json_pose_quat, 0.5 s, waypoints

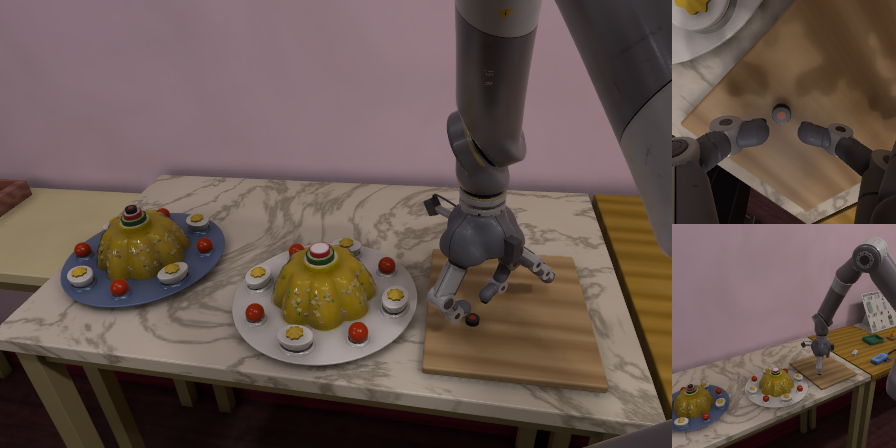R 511 -55 48, 1 -2 -100, 30 -95 2, 25, tips 0 -26 158, 30 121 160, 0 23 160, -30 125 157. Base. Camera -33 277 592, 82 -19 -53, -27 -96 -7
{"arm": {"position": [0.511, -0.055, 0.048], "rotation": [0.012, 0.988, 0.153, 0.003], "gripper": 0.025, "thumb": [0.000, -0.026, 0.158], "index": [0.030, 0.121, 0.160], "middle": [0.000, 0.023, 0.160], "ring": [-0.030, 0.125, 0.157]}, "base": [0.000, 0.000, 0.000]}

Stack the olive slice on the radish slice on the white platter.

{"arm": {"position": [0.511, -0.055, 0.024], "rotation": [0.018, 0.988, 0.152, 0.001], "thumb": [0.000, -0.025, 0.158], "index": [0.030, 0.125, 0.156], "ring": [-0.030, 0.124, 0.158]}}
